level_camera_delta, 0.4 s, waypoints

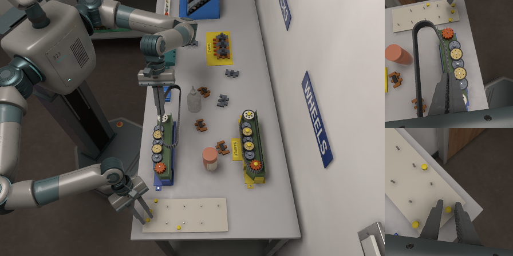R -239 1069 293, 28 90 -34, -78 0 -63, 25. L -177 895 655, -1 91 -42, -100 0 2, 3. Base. Camera 1122, -5 84 54, 100 6 0

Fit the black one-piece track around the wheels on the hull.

R500500500500499500500 L445575447500497500497 B500500500
